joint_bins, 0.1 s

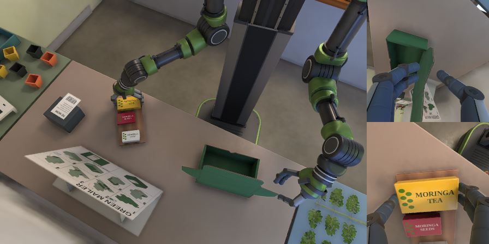R joints 47 -12 95 -16 -45 -155, 309 -498 888, -1 -1 -100, -44 90 0, 105, tips 0 -62 146, 12 60 147, -12 60 147. L joints 7 2 108 18 -66 -164, 558 187 1081, 12 -45 -89, 97 24 0, 32, tips 0 25 146, 12 -24 146, -12 -24 146. Torso joints 826. Base. Camera 820 -75 1936, -42 -13 -90, -30 95 1

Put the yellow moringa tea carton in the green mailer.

128 126 134 129 123 126 181 128 128 128 128 128 128 128 128 128 128 128 128 128 128 128 64 128 128 128 128 128 128 128 128 128 128 128 128 128
